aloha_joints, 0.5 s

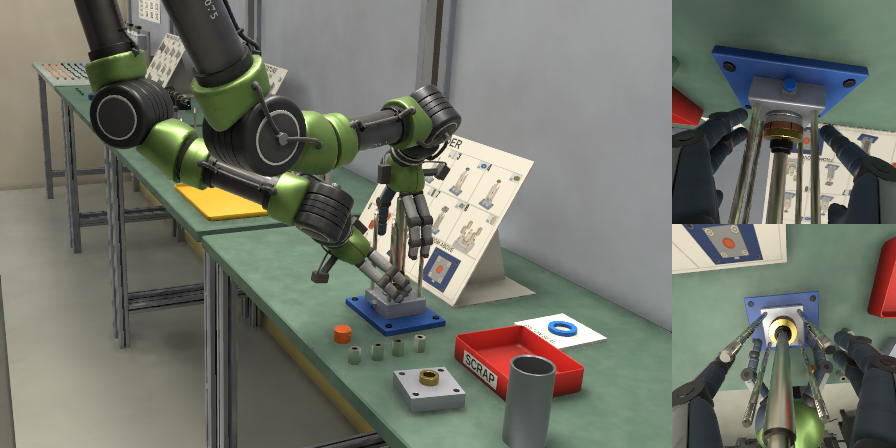R joints -17 22 73 38 -82 105, 580 6 145, 2 0 -100, 1 -100 0, 109, tips 0 -64 146, 12 62 147, -12 62 147. L joints -42 11 65 -57 -84 -18, 558 7 67, 71 0 -71, -3 100 -3, 79, tips 0 49 145, 12 -47 147, -12 -48 147. Torso joints 832. Base. Camera -94 -1102 569, 42 85 -30, 90 -43 4
[-0.730, 0.183, 1.128, -0.986, -1.463, -0.306, 0.63, 0.000, 0.049, 0.145, 0.012, -0.047, 0.147, -0.012, -0.048, 0.147, -0.305, 0.376, 1.278, 0.667, -1.432, 1.840, 0.87, 0.000, -0.064, 0.146, 0.012, 0.062, 0.147, -0.012, 0.062, 0.147, 0.832, 0.000, 0.000, 0.000]

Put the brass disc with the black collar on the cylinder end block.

[-0.805, 0.002, 1.411, -0.860, -1.600, -0.319, 0.64, 0.000, 0.049, 0.145, 0.012, -0.047, 0.147, -0.012, -0.048, 0.147, -0.371, 0.185, 1.588, 0.559, -1.342, 1.679, 0.56, 0.000, -0.044, 0.146, 0.012, 0.040, 0.147, -0.012, 0.040, 0.147, 0.833, 0.000, 0.000, 0.000]
